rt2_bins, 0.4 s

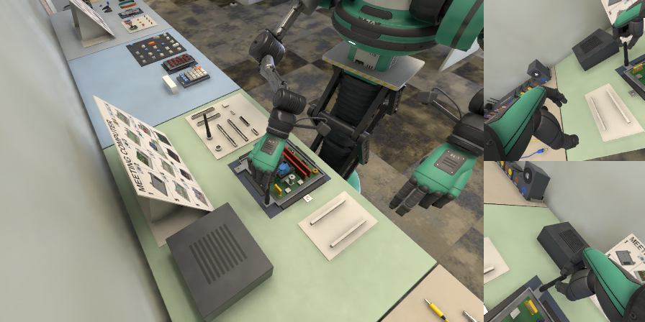R 558 54 126, 9 4 -100, 97 22 9, 6, tips 17 33 125, 17 62 125, 6 45 69, -10 42 62, -21 41 56. L 413 329 212, 0 -1 -100, -100 1 0, 68, tips 16 -5 125, 23 -88 126, 6 -89 126, -10 -40 66, -21 -39 59. Base. Camera 846 295 703, -39 -47 -79, -72 69 -5

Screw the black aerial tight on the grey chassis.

0 128 128 128 128 128 128 255 123 135 127 133 121 127 128 128 128 128 128 128 128 128 128 128 128 128 128 128 128 74 128 128 128 128 128 128 128 128 128 128 128 128 128 128 128 128 128 128
